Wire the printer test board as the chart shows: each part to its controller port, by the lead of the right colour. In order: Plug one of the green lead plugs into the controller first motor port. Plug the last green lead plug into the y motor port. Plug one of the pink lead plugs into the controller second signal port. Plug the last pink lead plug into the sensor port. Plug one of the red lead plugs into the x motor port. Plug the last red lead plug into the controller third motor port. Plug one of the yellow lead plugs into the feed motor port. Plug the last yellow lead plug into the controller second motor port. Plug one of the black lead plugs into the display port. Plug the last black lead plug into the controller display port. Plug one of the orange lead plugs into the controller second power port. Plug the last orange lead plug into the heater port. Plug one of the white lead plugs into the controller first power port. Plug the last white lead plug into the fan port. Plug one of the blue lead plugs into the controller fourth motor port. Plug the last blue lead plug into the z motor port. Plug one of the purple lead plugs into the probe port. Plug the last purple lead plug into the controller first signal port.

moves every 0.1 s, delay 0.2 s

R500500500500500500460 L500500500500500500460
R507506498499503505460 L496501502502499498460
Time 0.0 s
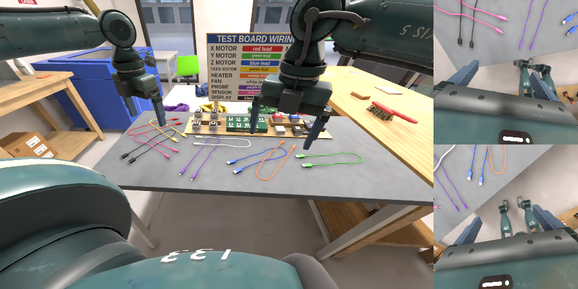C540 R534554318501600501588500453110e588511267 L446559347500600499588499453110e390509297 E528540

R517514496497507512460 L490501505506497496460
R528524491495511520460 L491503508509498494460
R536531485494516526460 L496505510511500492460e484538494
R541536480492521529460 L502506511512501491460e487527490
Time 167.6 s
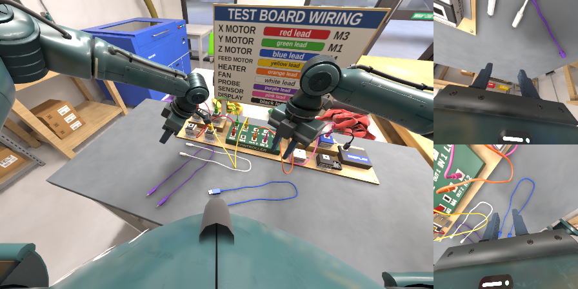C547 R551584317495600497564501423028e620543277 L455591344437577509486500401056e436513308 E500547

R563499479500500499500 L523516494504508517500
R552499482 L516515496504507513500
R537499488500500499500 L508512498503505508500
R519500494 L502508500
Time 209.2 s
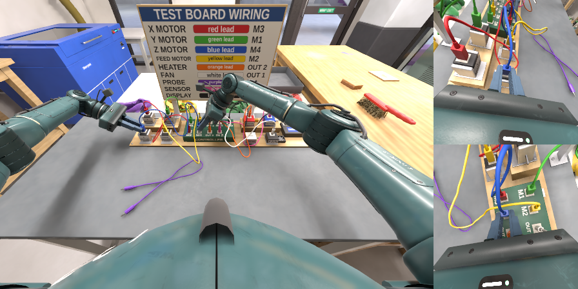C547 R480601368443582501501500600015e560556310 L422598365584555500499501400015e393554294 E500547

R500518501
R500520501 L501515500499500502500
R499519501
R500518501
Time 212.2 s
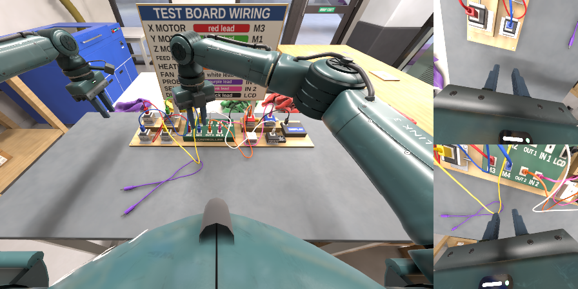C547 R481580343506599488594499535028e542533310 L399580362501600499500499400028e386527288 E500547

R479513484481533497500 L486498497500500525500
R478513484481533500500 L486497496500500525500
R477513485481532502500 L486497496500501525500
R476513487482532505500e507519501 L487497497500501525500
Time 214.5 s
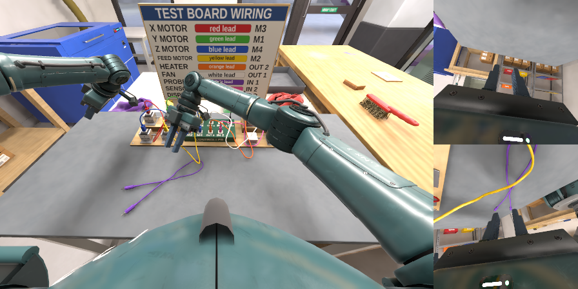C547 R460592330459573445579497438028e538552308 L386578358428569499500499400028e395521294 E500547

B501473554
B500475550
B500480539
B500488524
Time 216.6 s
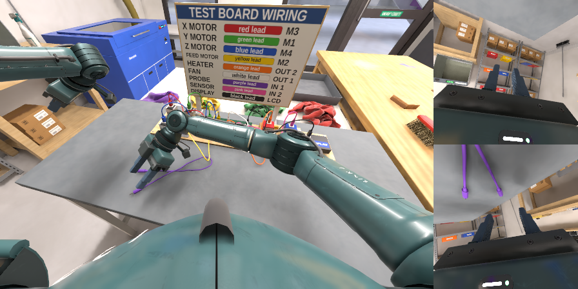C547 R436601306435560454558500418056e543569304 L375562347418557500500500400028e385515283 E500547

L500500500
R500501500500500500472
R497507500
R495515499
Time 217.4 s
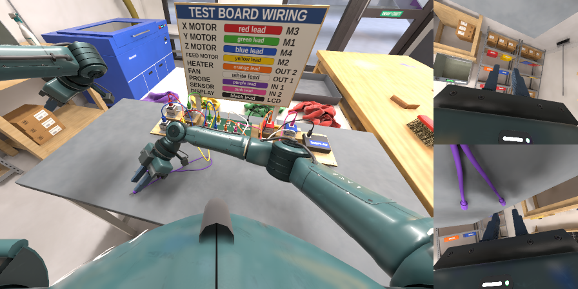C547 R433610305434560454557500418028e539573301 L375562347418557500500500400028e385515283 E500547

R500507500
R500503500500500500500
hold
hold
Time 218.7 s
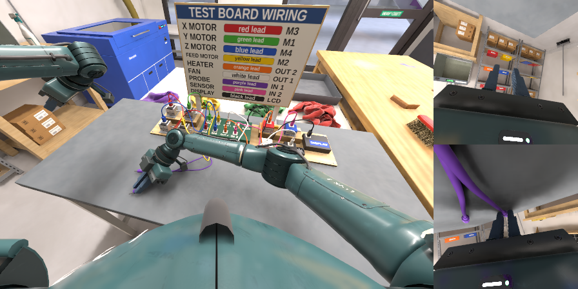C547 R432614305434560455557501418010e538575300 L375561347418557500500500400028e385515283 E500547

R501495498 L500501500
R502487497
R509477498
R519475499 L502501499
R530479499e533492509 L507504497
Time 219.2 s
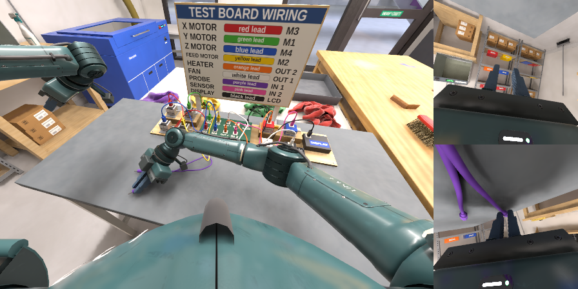C547 R434608304434560455557500418010e541573302 L375562347418557500500500400028e385515283 E500547

R538485498e539494507 L515509494
R542489498 L529517489
R542489498 L542525484500499500528e512503514
R541490498 L548529481e516505518
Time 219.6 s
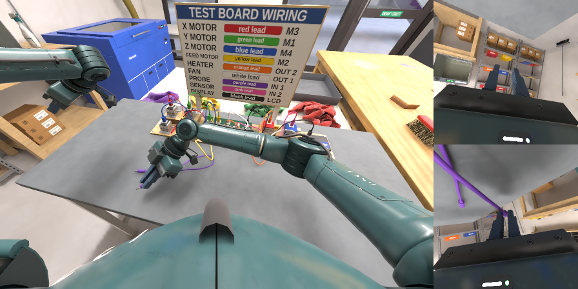C547 R447602304434560455557500418010e557571305 L380565345418557500500500400028e386516284 E500547

R541491498 L550530480e519509521
R542496498 L552532479499500499500e525505523
R542500498 L552532479e532502525
R543502498 L552531479500500499500e539501526
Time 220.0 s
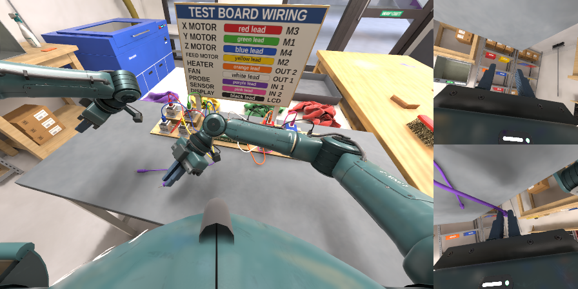C547 R465597303434560455557500418010e575570302 L401577336417556499501500400052e395518294 E500547

R543503498 L550531479e541506525
R543504497 L548531480e544508523
R541504498 L543531482e540512519
R533503498 L530526488500499499500e526514512
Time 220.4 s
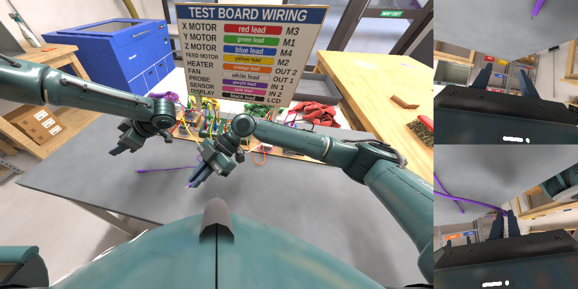C547 R484599302434560455557500418010e592569295 L423591327417556500500500400056e413521305 E500547

R523503498 L516519493
R511502499 L506511497
R503500500
hold
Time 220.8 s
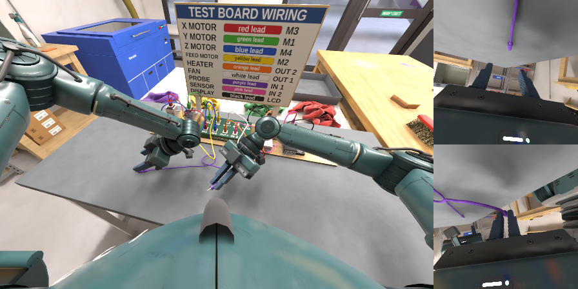C547 R497600301434560455557500418010e600568290 L434600323417556499501500400056e422526308 E500547

hold
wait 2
R499500500
hold
hold
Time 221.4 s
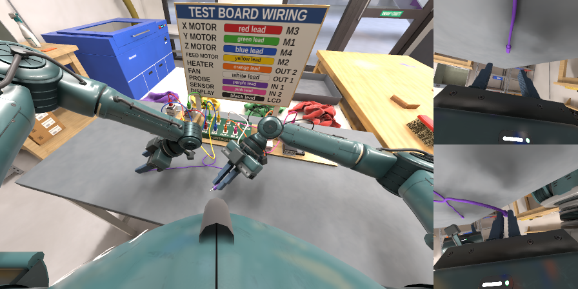C547 R497600301434560455557500418010e600568290 L434601323417556499501500400056e421526308 E500547

hold
L497506501500499500472
L494514501500497500500
L492523501499494500500
L491527501500492500500
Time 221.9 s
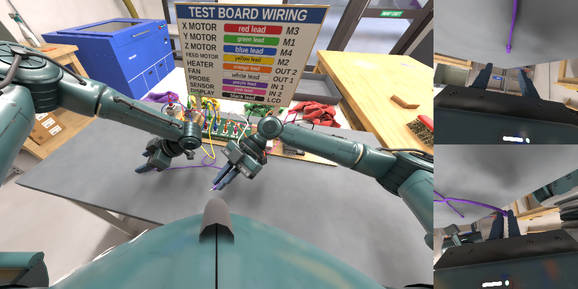C547 R497600301434560455557500418010e600568290 L434602323417556498502500400050e421528309 E500547

L494522500500493499500
L498514499500496499472
L500507499
L501503500
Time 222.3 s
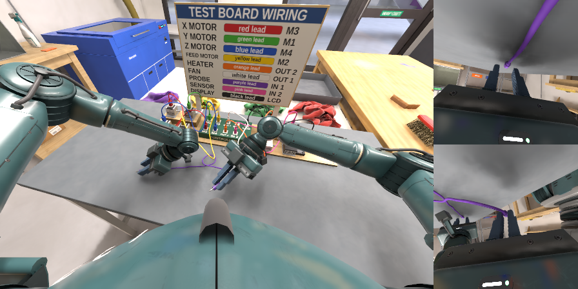C547 R497600301434560455557500418010e600568290 L431612323418557489513500401024e421535309 E500547

hold
hold
hold
R503498501501496497500 L499493499
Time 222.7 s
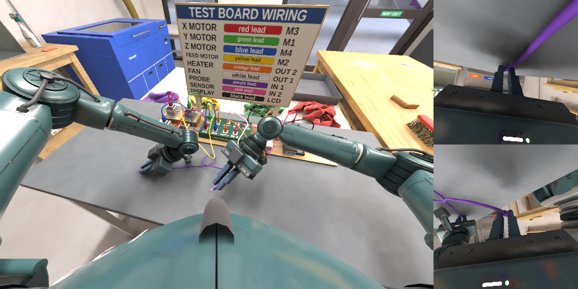C547 R497600301434560455557500418010e600569290 L431613323418557489513500401011e421535309 E500547

R506494502504491494500 L500484499500500497500
R510489503508483491500 L504472500501501493500e487475494
R515485504512477488500 L510465501501502488500
R517482506515474488500 L516463502501503483500
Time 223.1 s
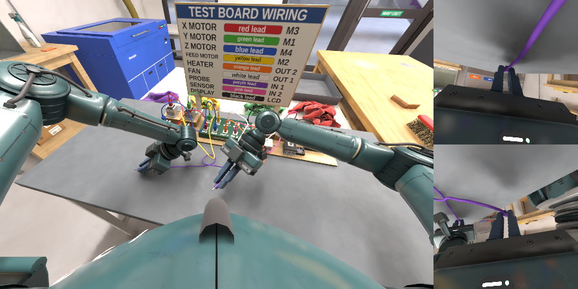C547 R500597302446568450568500426010e596564294 L431607323421561490512500401011e418530308 E500547

R518481507516473488500 L520466503502504480500
R518481508518472490500 L523467503502504479500
R517481509519472492500 L524469503501504479500
R518483510519473494500 L528473503500505478500
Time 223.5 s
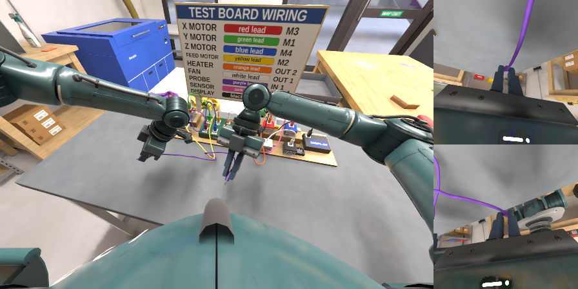C547 R508589305480587455591500459010e589552303 L440591324442581496506500400011e407519301 E500547

R519485512520473496500e500475503 L533479503500505478500e487492490
R521488514520472499500e510472498 L539485503500504478500e493497495
R522490516520473501500e517473492 L543489503500504478500e497502499
R522491516520473503500e523482488 L544491503499504478500e500506502
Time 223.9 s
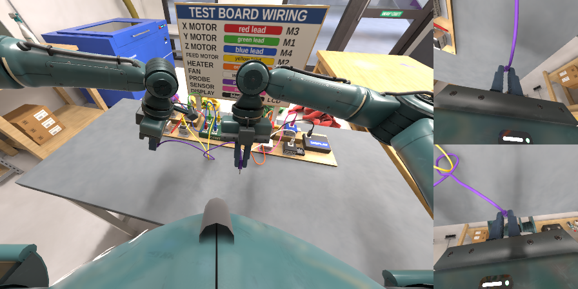C547 R516582310500598480600500501010e589541304 L454581325472596500499500400011e402516297 E500547

R521490515520473505500 L545491503499504478500e500508503
R519489515519473507500 L545491503499505478500e501510504
R518489515518473509500 L545490502498505477500e502511504
R517489514517472511500 L545489502497504477500
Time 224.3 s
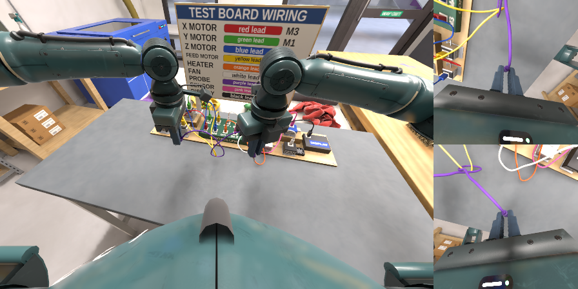C547 R525578317495599510591500541010e601536297 L474577326505600499492500400011e402519299 E500547

R516489512516473512500 L543489502498504479500
R513491510513478511500 L535491501498504483500
R509494507508485508500 L525493501498503487500
R504497503504492505500 L512496501499501493500
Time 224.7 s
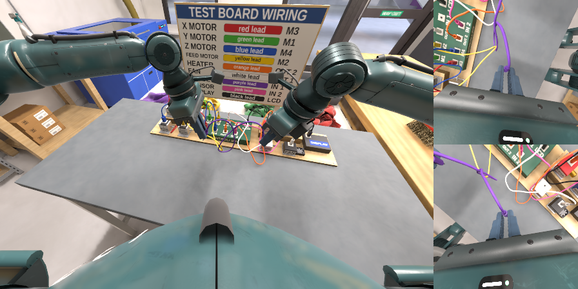C547 R533573323470591527567500574010e616539282 L493572327537593494485499401011e404524301 E500547

R501499501 L503500500
hold
hold
hold
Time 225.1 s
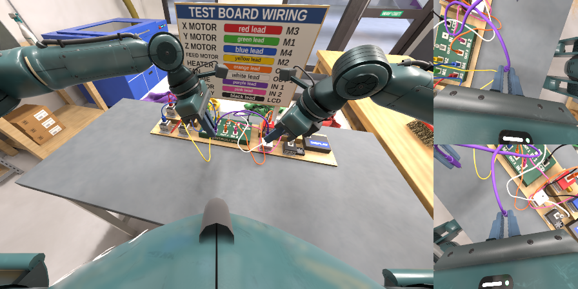C547 R533572323466590528564500577010e619540278 L495572327540591493485500401011e405526302 E500547

hold
hold
hold
B505500493
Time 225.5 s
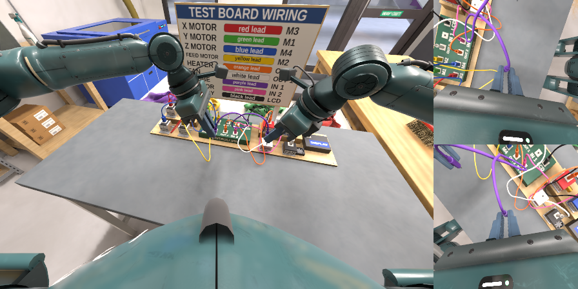C547 R533572323466590528564500577010e619540278 L495572327540591493485500401011e405526302 E500547

B515500480
B523500470
B522499472
B511500485
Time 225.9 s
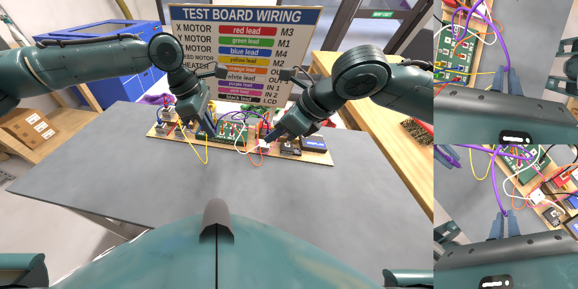C547 R533572323466590528564500577010e619540278 L495572327540591493485500401011e404526299 E500547

L500498498
hold
hold
hold
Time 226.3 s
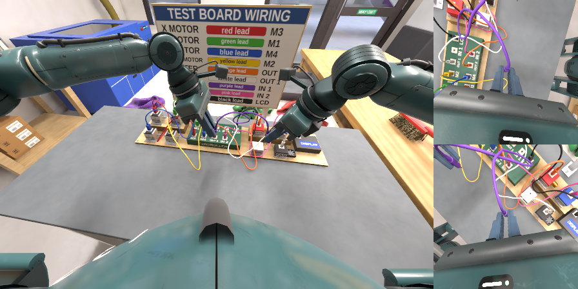C547 R533572324466590528564500577010e619540278 L495571328540591494485500401011e405526302 E500547

hold
hold
hold
hold
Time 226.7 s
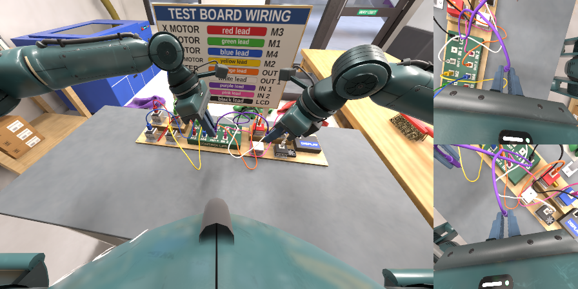C547 R533572323466590528564500577010e619540278 L495572327540591493485500401011e405526302 E500547

hold
R501501504500499501500 L505500505500500499500
R502503509501498501500 L510502513
R504506516502496502500 L514505526500501497500
R505508522503495504500 L516508538500501496500
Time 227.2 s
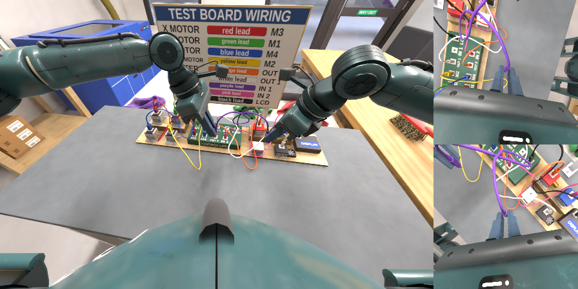C547 R534573325465590528563500578010e619541278 L497572329541591493485500401011e407527303 E500547

R506509525503494504500 L515510547499501495500
R506509526503493504500 L512510550499501495500e531512512
R506509527503493504500 L511510552500500495500
R505510526503494505500 L510511552500500496500
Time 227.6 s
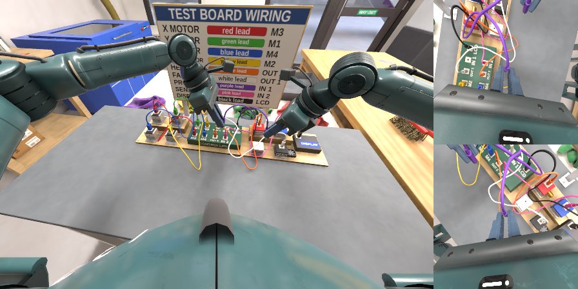C547 R536576334459587528556500583010e620544277 L503575346546588491483499402011e419533308 E500547

R504515524503494505500 L509516544500501496500
R504520521503494504500 L507522535500501496500
R503527516502495504500 L505528523500500496500
R501531511502496503500 L503531514500500497500
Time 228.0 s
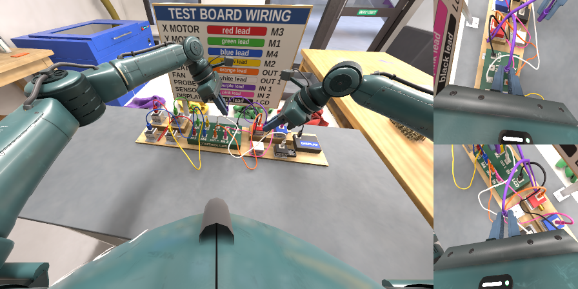C547 R538583346449582527547500588010e618548278 L507582368553584489481499402011e437539312 E500547

R500527506501497502500 L501527507500500498500
R500519503e499504500 L500519503
R500511501 L500512501
R500505500 L500506500
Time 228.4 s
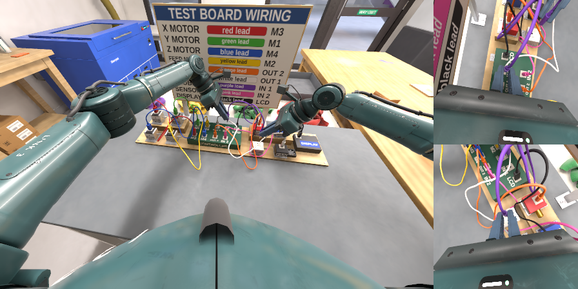C547 R539594350445580525542500591010e617553278 L508593372556582489481500402011e444546311 E500547

R500503500 L500503500
R500503500 L499503500
hold
R500501500 L500502500
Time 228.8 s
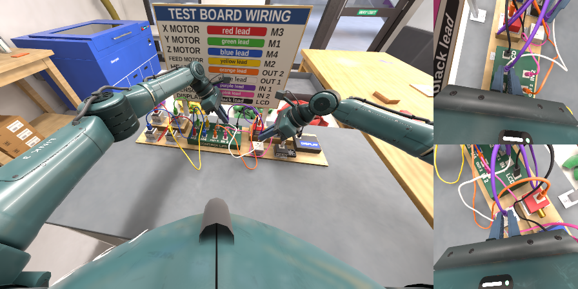C547 R539597350446580525543500590010e617554278 L508595372556582489481500402011e444547311 E500547

hold
hold
hold
hold
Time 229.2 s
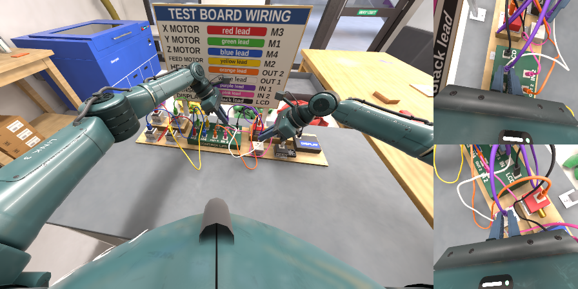C547 R539597350446580525543500590010e617554278 L508596372556582489481500402011e444547311 E500547

hold
R500500499
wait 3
R501502500 L500501500500500499500
R501505500 L500504500500500498500
R501507500 L501507500500500498500
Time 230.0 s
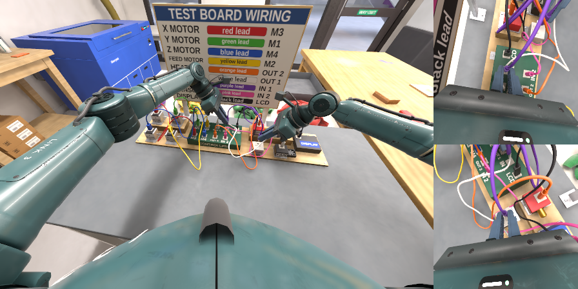C547 R539597350446580525543500590010e618554278 L508596373556582489481500402011e444547311 E500547

R500509500 L501509500
R500511500 L500512500
R500513501 L499515500
R500516500 L500515500
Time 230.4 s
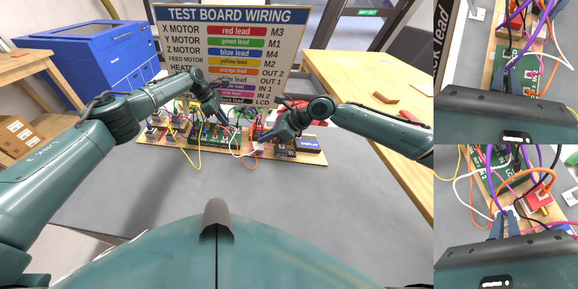C547 R539600350445580526543500590010e617555278 L508599373557581489481501402011e444549311 E500547

R500517500 L500517500
R500517500 L500518500
R500516500 L500517500
R500517500 L500518500
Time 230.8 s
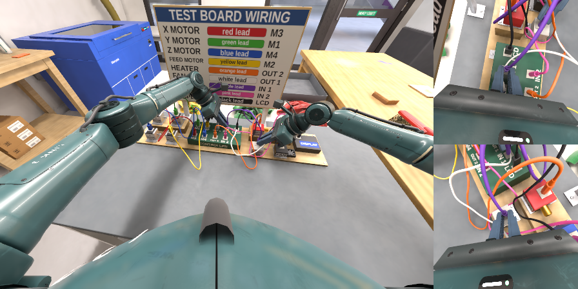C547 R539603351445579527543499590010e617557278 L508602374559580490481502402011e446551312 E500547

hold
hold
hold
L500520500
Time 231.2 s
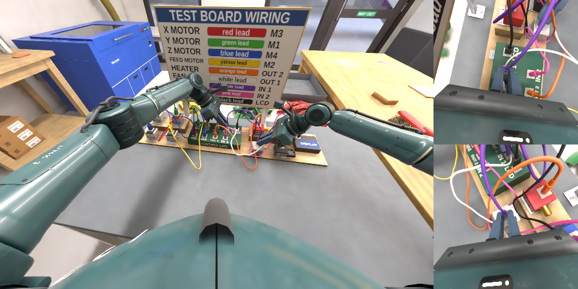C547 R539603351444578527543499590010e617557278 L508602374560580490481502402011e446552312 E500547

L500522500498500504500
R500518500 L500524500497500505500
L500525500
L500526500498500505500
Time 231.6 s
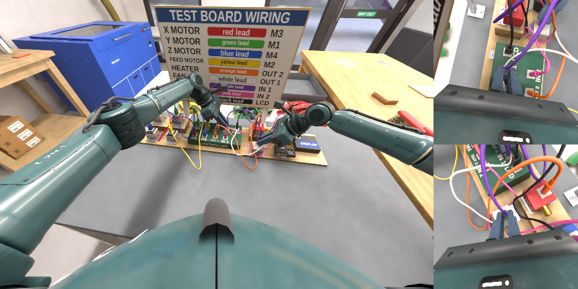C547 R539603351444578528543499590010e618557279 L509602374559580489481501402011e448552312 E500547

L500525500498500505500
L500526500
L500527500
hold
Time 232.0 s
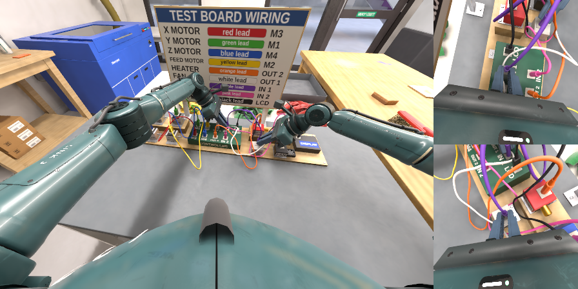C547 R539603352444578528543499590010e617557279 L509603374558580489481500402011e451551312 E500547

hold
hold
R501513500 L499519499
R501509500497499497518 L499513498498500504518
R501508500 L498511498
